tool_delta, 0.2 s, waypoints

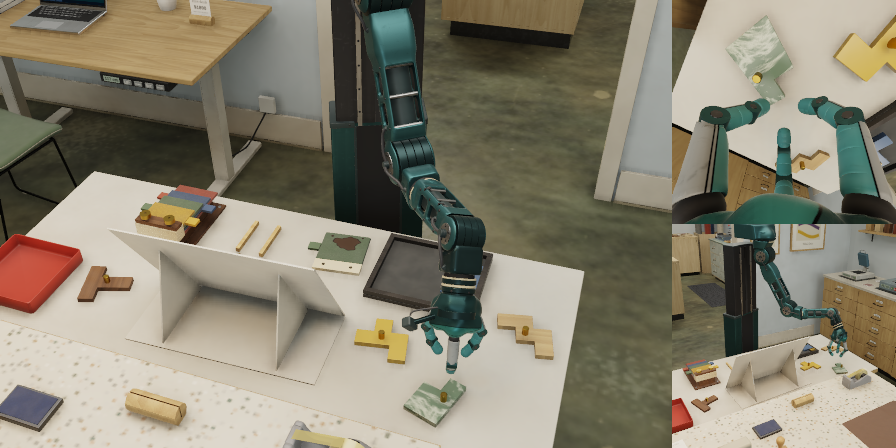R 174 1072 949, -1 100 2, 16 -1 99, 39, tips 0 -28 152, 24 14 153, -24 14 153. Base. Camera 1995, -2 62 78, 100 4 0

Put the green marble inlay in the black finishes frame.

R505464504502499496500t500500500i500500500m500500499 B500500500
